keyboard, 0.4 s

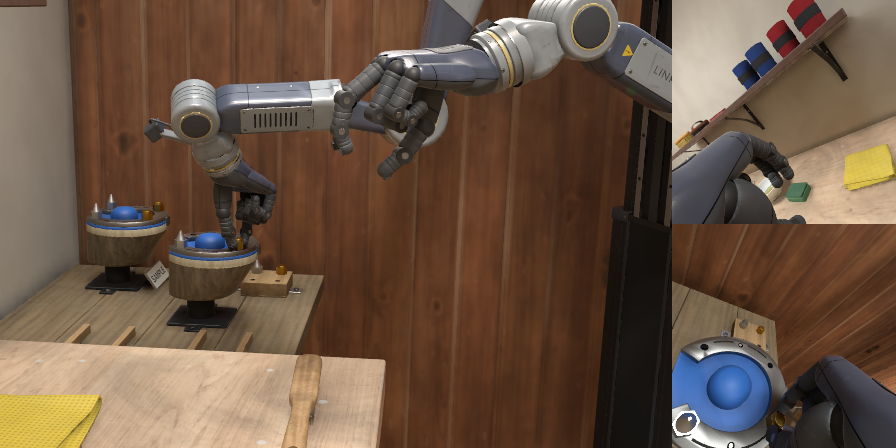R -141 358 1408, 0 100 0, 53 0 85, 3, tips 17 34 124, 16 60 126, 7 45 63, -10 43 56, -22 42 50. L 32 140 898, -48 86 -13, 82 50 29, 36, tips 15 -21 125, 24 -72 125, 6 -72 125, -10 -40 66, -21 -39 59. Base. Camera 501, 0 23 97, 100 -2 0

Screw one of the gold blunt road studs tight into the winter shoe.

R> a1 w1 q19 thumb -4 -20 7 index -3 21 8 L> x1
